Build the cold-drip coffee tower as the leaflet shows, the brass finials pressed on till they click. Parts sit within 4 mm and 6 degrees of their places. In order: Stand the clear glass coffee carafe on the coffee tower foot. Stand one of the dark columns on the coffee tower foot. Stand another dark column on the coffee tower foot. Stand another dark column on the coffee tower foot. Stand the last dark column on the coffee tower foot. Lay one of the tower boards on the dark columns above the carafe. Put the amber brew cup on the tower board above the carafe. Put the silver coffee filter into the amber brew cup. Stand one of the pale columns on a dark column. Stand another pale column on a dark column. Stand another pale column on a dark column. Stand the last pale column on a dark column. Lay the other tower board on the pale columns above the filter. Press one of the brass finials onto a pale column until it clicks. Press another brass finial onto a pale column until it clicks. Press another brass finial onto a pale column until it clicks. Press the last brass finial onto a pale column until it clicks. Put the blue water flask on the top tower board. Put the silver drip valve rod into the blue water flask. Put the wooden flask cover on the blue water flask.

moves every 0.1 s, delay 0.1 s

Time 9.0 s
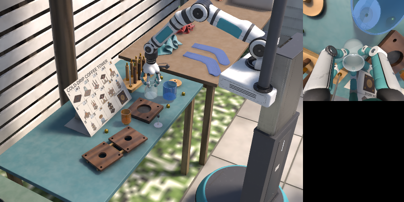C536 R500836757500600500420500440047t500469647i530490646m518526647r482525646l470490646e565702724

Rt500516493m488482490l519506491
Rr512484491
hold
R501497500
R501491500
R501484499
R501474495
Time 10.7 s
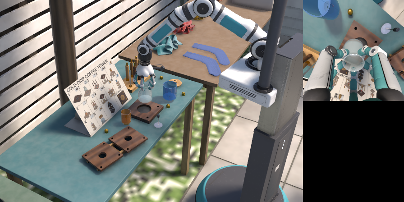C536 R491819721500600500420500440046t500469647i530490646m518525646r482525646l471490646e565687704

R498517487
R500513495
R501507499
R502503500
hold
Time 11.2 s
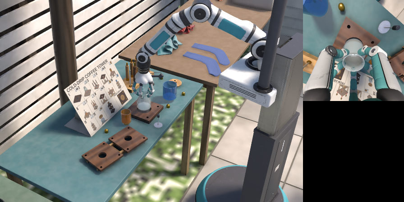C536 R490827715500600500420500440046t500469647i530490646m518525646r482525646l471491646e561692701

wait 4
R502499500
R502502500
R502504500t500516492m489481490r511483491l519505491
R502504500
R502503500
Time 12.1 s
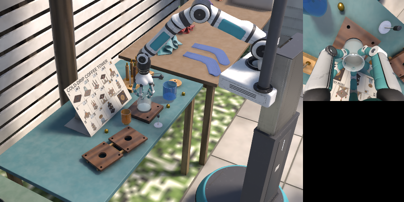C536 R490828715500600500420500440046t500469647i530490646m518525646r482525646l471490646e561693701

R502504500
R502504500
R501504500
R501503500
R501504500
